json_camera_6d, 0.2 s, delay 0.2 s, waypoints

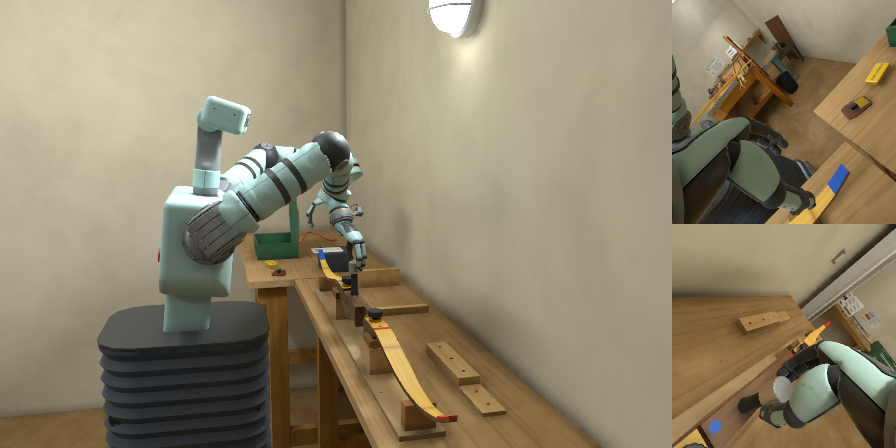R 50 107 1560, 1 98 18, 42 16 -89, 36, tips 12 15 105, 18 63 105, 4 64 105. L -48 -6 2039, 2 98 19, 98 -5 17, 58, tips 13 -4 105, 17 -74 105, 3 -75 106. Base. Camera 583, -1 -98 -18
{"right": {"position": [0.050, 0.107, 1.560], "rotation": [0.907, -0.087, 0.413, 0.422, 0.161, -0.892], "gripper": 0.036, "thumb": [0.012, 0.015, 0.105], "index": [0.018, 0.063, 0.105], "middle": [0.004, 0.064, 0.105]}, "left": {"position": [-0.048, -0.006, 2.039], "rotation": [-0.172, -0.181, 0.968, 0.985, -0.050, 0.166], "gripper": 0.058, "thumb": [0.013, -0.004, 0.105], "index": [0.017, -0.074, 0.105], "middle": [0.003, -0.075, 0.106]}, "base": [0.000, 0.000, 0.000]}

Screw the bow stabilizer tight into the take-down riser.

{"right": {"position": [0.050, 0.106, 1.561], "rotation": [0.219, -0.176, 0.960, 0.976, 0.029, -0.218], "gripper": 0.036, "thumb": [0.012, 0.015, 0.105], "index": [0.018, 0.064, 0.105], "middle": [0.003, 0.064, 0.105]}, "left": {"position": [-0.048, -0.006, 2.038], "rotation": [-0.165, -0.183, 0.969, 0.986, -0.050, 0.158], "gripper": 0.058, "thumb": [0.013, -0.004, 0.105], "index": [0.017, -0.074, 0.105], "middle": [0.003, -0.075, 0.106]}, "base": [0.000, 0.001, 0.000]}
